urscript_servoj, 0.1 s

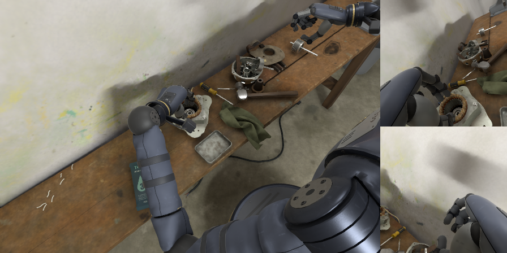R joints 70 101 -92 135 -55 -1 148, 428 -264 247, 39 47 -79, 78 28 56, 11, tips 17 28 106, 18 64 106, 6 44 73, -10 40 66, -21 39 59. L joints 22 32 -17 106 76 -71 -30, 504 123 146, 4 -36 -93, -48 81 -33, 27, tips 15 -26 125, 24 -67 126, 6 -67 126, -10 -41 66, -21 -39 60. Torso joints 625. Base. Camera 137 405 783, 41 -33 -85, -66 -75 -3
servoj([1.2216, 1.7669, -1.6109, 2.3564, -0.9574, -0.0249, 2.5765]) # right
rq_move(227) # right
set_thumb([0.017, 0.028, 0.106]) # right
set_index([0.018, 0.064, 0.106]) # right
set_middle([0.006, 0.044, 0.073]) # right
set_ring([-0.010, 0.040, 0.066]) # right
set_little([-0.021, 0.039, 0.059]) # right
servoj([0.3896, 0.5554, -0.2912, 1.8568, 1.3315, -1.2457, -0.5239]) # left
rq_move(184) # left
set_thumb([0.015, -0.026, 0.125]) # left
set_index([0.024, -0.067, 0.126]) # left
set_middle([0.006, -0.067, 0.126]) # left
set_ring([-0.010, -0.041, 0.066]) # left
set_little([-0.021, -0.039, 0.060]) # left
set_torso([0.625])
set_base([0.000, 0.000, 0.0000])

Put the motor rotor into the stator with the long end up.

servoj([0.9908, 1.8042, -1.4830, 2.3840, -0.8341, -0.2053, 2.5163]) # right
rq_move(251) # right
set_thumb([0.018, 0.038, 0.103]) # right
set_index([0.019, 0.055, 0.103]) # right
set_middle([0.006, 0.044, 0.071]) # right
set_ring([-0.010, 0.040, 0.064]) # right
set_little([-0.021, 0.039, 0.057]) # right
servoj([0.2420, 0.6198, -0.1210, 1.8501, 1.4762, -1.2125, -0.6024]) # left
rq_move(185) # left
set_little([-0.021, -0.039, 0.059]) # left
set_torso([0.626])
set_base([0.000, 0.000, 0.0004])
